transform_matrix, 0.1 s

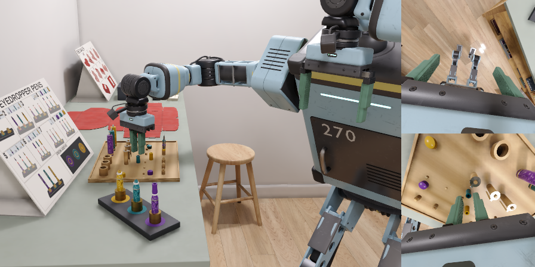R 356 -601 54, 0 0 -100, 13 -99 0, 21. L 364 42 326, 0 0 -100, 0 -100 0, 110. Base. Camera 1083 393 526, -68 -66 -32, -71 71 2
right matrix: 0.992 0.127 -0.005 0.356 0.127 -0.992 0.001 -0.601 -0.005 -0.002 -1.000 0.054; gripper: 0.021
left matrix: 1.000 0.000 0.000 0.364 0.000 -1.000 0.000 0.042 0.000 0.000 -1.000 0.326; gripper: 0.110
base: 0.000 0.000 0.000

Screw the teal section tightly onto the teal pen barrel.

right matrix: 0.992 0.126 -0.001 0.356 0.126 -0.992 0.003 -0.601 0.000 -0.003 -1.000 0.050
left matrix: 1.000 0.000 0.000 0.363 0.000 -1.000 0.000 0.041 0.000 0.000 -1.000 0.326
